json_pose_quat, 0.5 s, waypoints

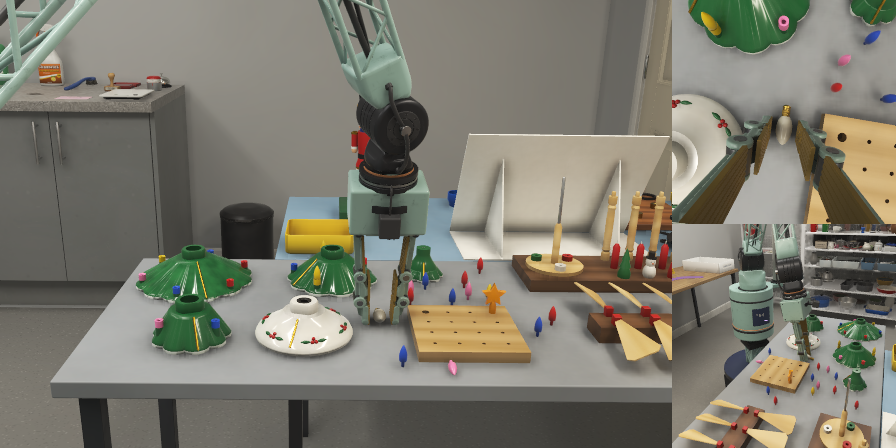R 775 -123 28, 16 12 -98, 61 -79 0, 36. Base. Camera -134 -677 513, 78 55 -30, 58 -81 1
{"arm": {"position": [0.775, -0.123, 0.028], "rotation": [0.032, -0.942, -0.322, -0.094], "gripper": 0.036}, "base": [0.000, 0.000, 0.000]}

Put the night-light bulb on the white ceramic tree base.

{"arm": {"position": [0.775, -0.123, 0.029], "rotation": [0.031, -0.942, -0.322, -0.095], "gripper": 0.015}}
